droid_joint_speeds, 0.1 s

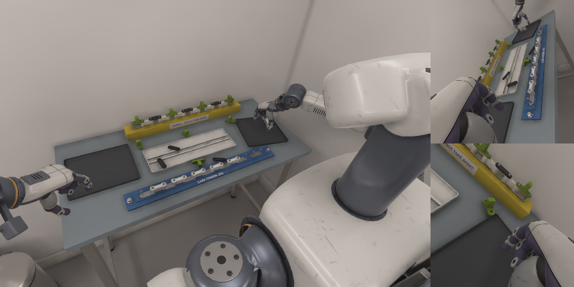R joints 59 62 -61 98 59 -60 30, 607 -336 67, 0 0 -100, 99 12 0, 44, tips 15 6 124, 15 87 125, 6 44 75, -10 40 66, -21 39 60. L joints 80 99 -76 105 137 -65 -62, 420 410 201, 13 -22 -97, -49 84 -26, 34, tips 15 -13 124, 15 -80 125, 7 -43 74, -10 -40 66, -22 -39 60. Torso joints 681. Base. Camera -21 321 712, 62 -41 -67, -49 -87 8

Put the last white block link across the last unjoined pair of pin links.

[0.04, -0.12, 0.05, -0.37, -0.41, -0.29, 0.68, 0.54, 0.000, 0.000, 0.000, 0.000, 0.000, 0.000, 0.000, 0.000, 0.000, 0.000, 0.000, 0.000, 0.000, 0.000, 0.000, 0.00, 0.00, 0.00, 0.00, 0.00, 0.00, 0.00, 0.64, 0.000, 0.000, 0.000, 0.000, 0.000, 0.000, 0.000, 0.000, 0.000, 0.000, 0.000, 0.000, 0.000, 0.000, 0.000, 0.000, 0.000, 0.000, 0.00]
